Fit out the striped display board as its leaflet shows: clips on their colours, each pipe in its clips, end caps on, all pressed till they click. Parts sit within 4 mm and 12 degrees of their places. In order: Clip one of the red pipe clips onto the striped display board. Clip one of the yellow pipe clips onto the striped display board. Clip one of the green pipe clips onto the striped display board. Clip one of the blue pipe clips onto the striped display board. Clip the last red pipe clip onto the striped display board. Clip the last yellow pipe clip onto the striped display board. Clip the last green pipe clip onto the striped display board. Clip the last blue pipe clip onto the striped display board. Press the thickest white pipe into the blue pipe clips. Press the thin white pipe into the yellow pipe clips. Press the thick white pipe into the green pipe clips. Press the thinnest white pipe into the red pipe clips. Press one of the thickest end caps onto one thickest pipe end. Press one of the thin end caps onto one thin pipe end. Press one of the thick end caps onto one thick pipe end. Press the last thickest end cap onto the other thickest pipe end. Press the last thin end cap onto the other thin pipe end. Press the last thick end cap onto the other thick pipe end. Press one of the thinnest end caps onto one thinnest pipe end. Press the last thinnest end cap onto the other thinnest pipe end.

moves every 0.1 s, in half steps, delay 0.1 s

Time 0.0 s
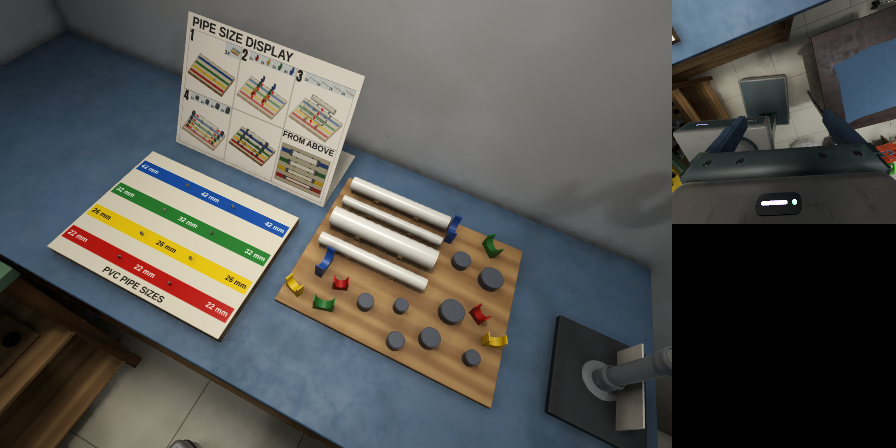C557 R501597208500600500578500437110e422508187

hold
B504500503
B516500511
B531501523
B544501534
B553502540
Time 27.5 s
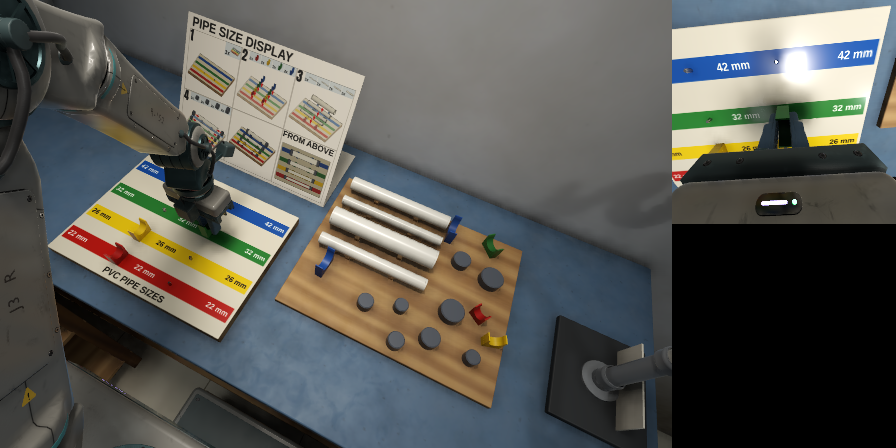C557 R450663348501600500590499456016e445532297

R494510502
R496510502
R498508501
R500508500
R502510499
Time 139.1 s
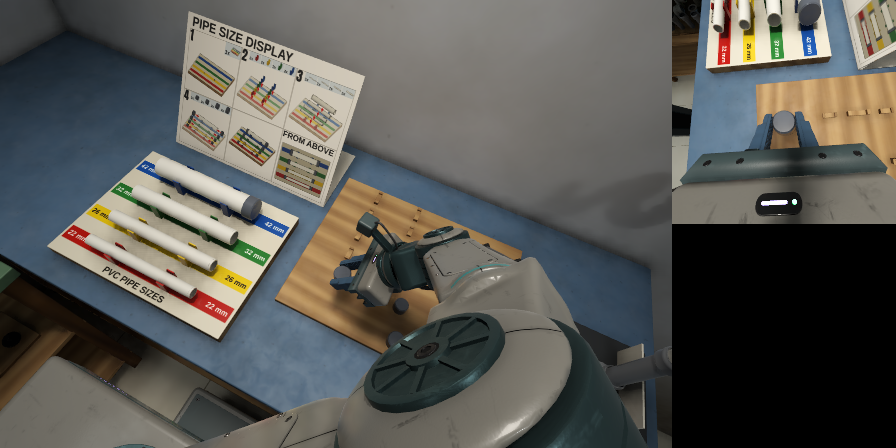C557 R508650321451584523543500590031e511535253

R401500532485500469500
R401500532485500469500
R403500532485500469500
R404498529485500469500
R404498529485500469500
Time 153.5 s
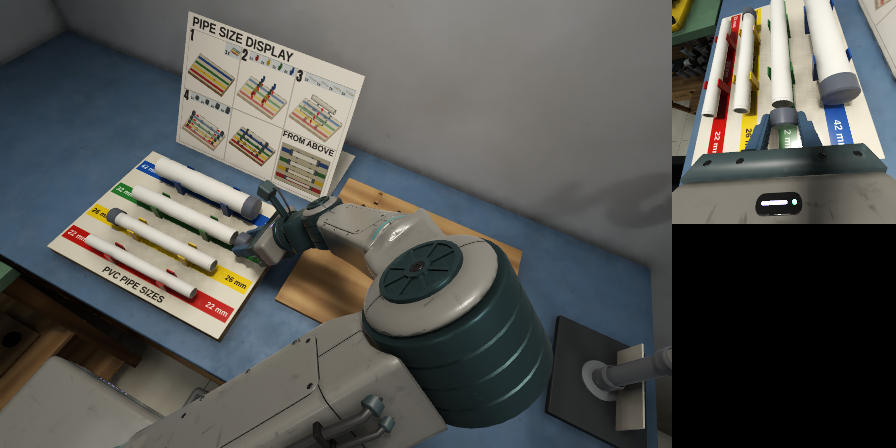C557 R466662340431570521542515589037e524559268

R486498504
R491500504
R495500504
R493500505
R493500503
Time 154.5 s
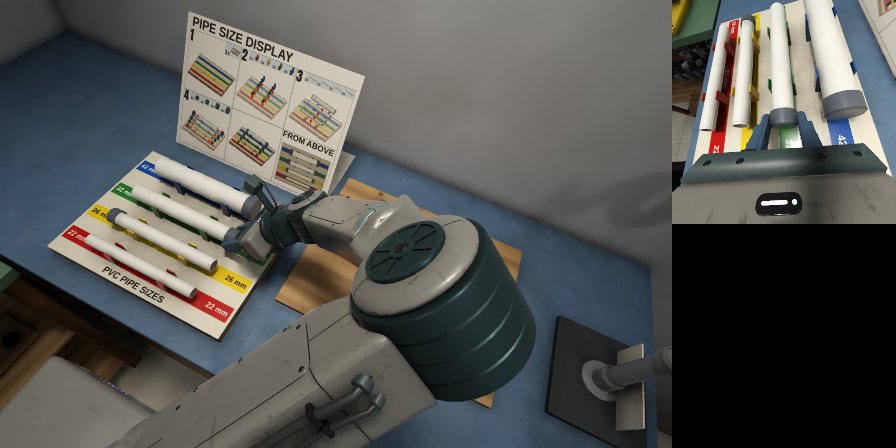C557 R460661343432570521543515589037e522558272

R487500505
R493500503
R498500501
R504500498
R506500498
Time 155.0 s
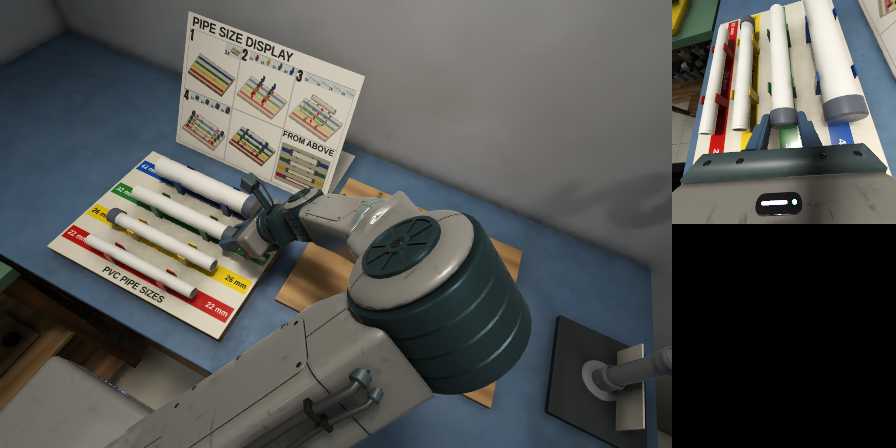C557 R459661343432570521543515589037e522558272

hold
hold
R506500498500500500510
hold
hold
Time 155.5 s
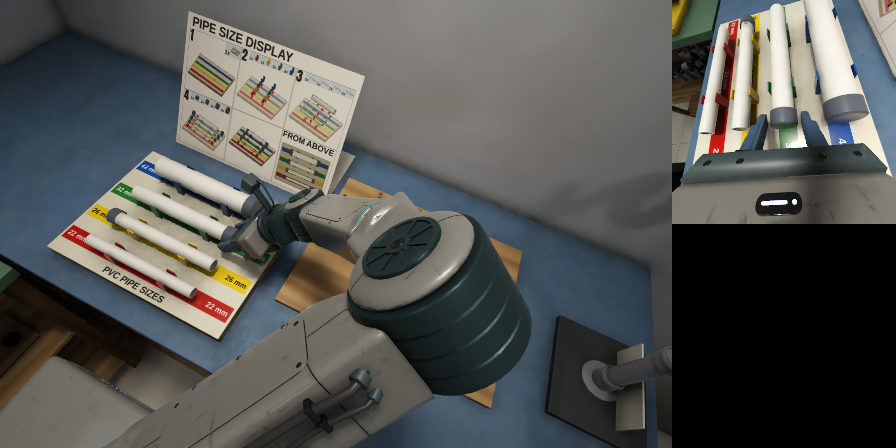C557 R460662343432570521543515589047e522558272

hold
R500496500
R502478504
R507458506
R528452504500506500500
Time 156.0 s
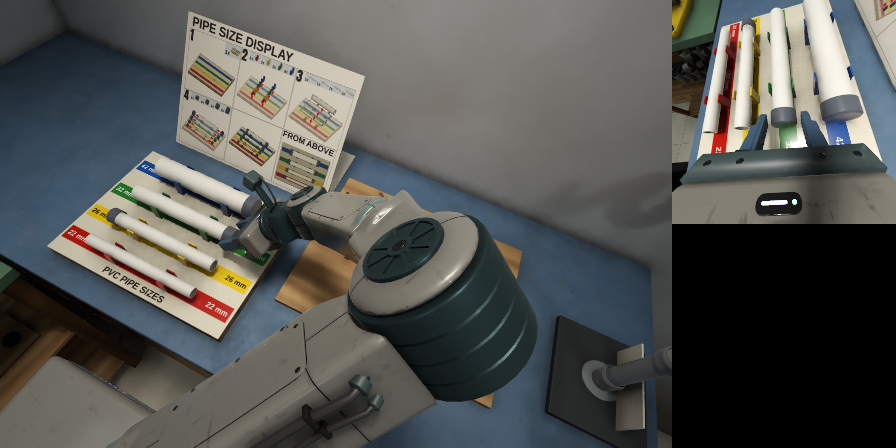C557 R461658343432570521543515589047e521557271

R552460500500514500500
R578478496502520499500
R598496492504526498514
R608508490504528498500
R608508490504528498500
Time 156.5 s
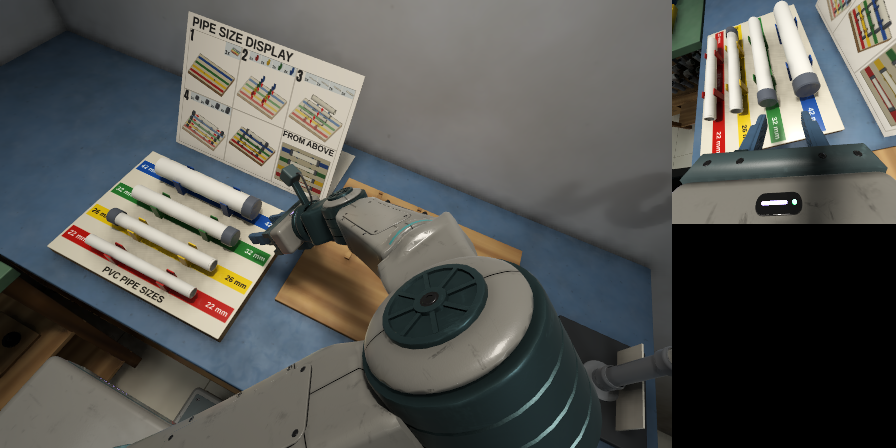C557 R483652342438570535560512579061e524552256

R608508490504528498500
R608508490503528497500
R610508489501530497500e511506463
R608508490501530497500e510506466
R610506489503528497500e510510468
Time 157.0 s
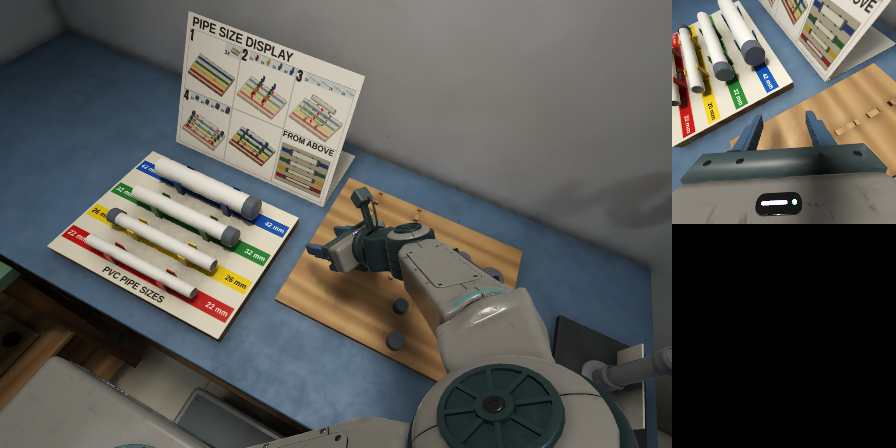C557 R512654340452571552579510561061e528554244

R610506489503528497500e511514469
R610506489503528497500
R609508487501530497500
R609508487501530497500
R610508489502528495500
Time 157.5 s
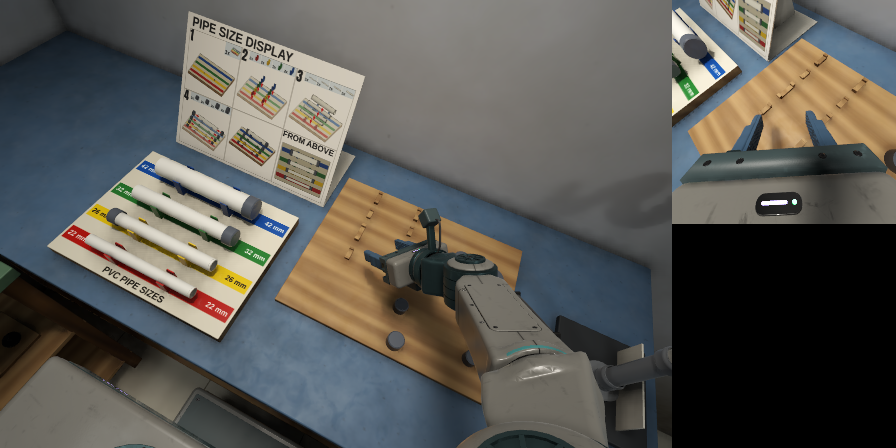C557 R542656337469571564592507538061e531559237

R610508489500528496500
R611506486500530496500
R611504486500530496500
R611508485500530496500
R609508487500528496500
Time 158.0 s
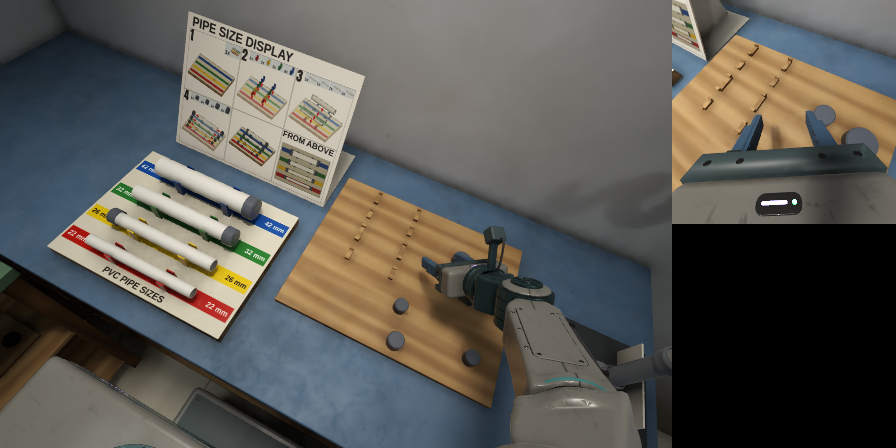C557 R572658333490571570599503512061e534565236

R607506486500528496500
R597506488501526497500
R580508491501522497500
R552516494501514497500
R524520496
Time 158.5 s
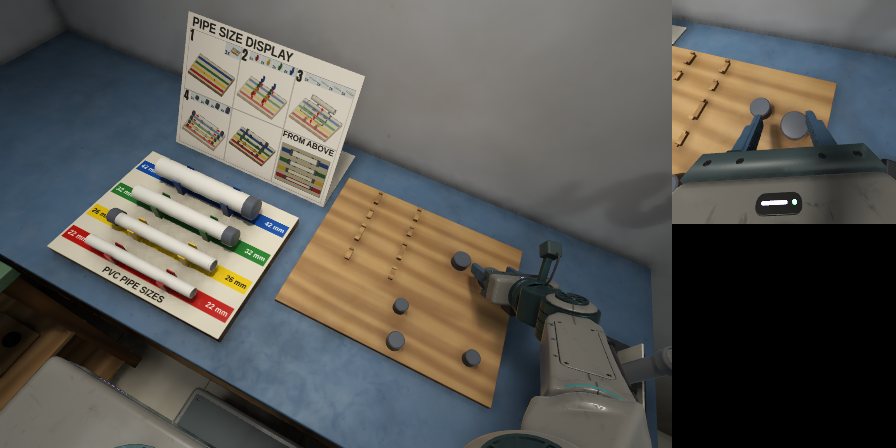C557 R594660331505571571600501492061e537571238

R508516499499502498500
hold
hold
hold
R502514506
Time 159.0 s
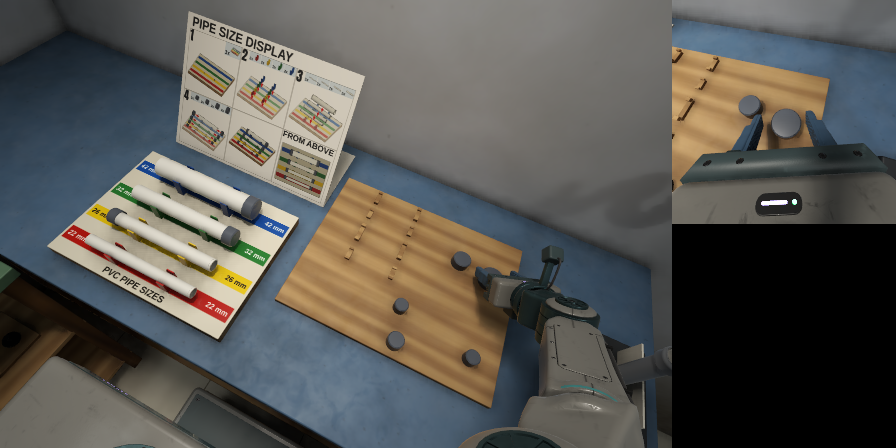C557 R596663330507571570600500490061e538573239

R504528509
R501534508
R501526502
R499514498
hold
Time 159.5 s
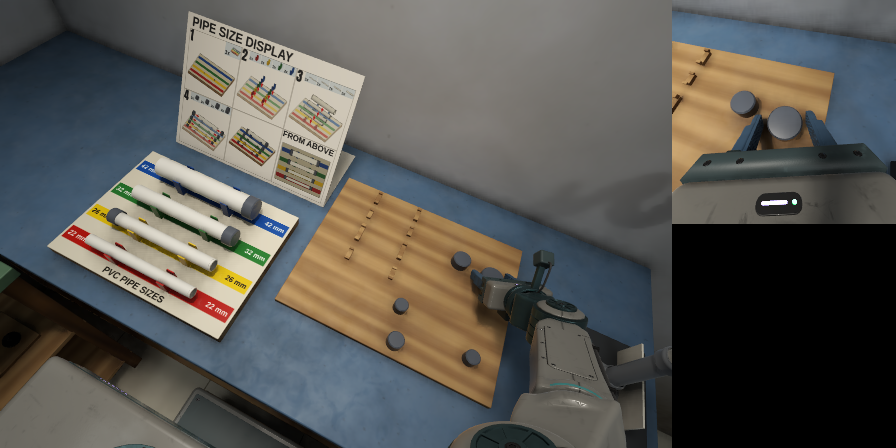C557 R597669332507571570600500491061e539578240

hold
R498500501500500500460
R498500501500500500460
R500500500500500500460
R500500500500500500490
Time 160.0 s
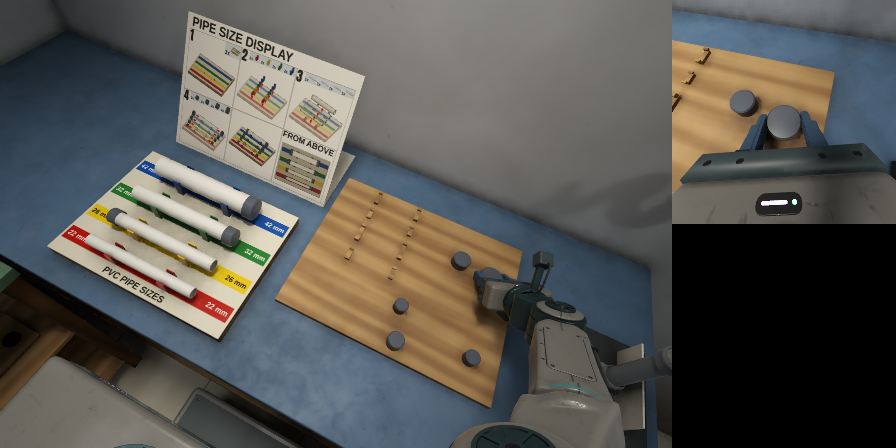C557 R597670332507571570600500490047e539579240

R500500500500500500490
R500500500500500500490
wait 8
R500476500
R494452500
R469444504493496499500
R444452510488490496500
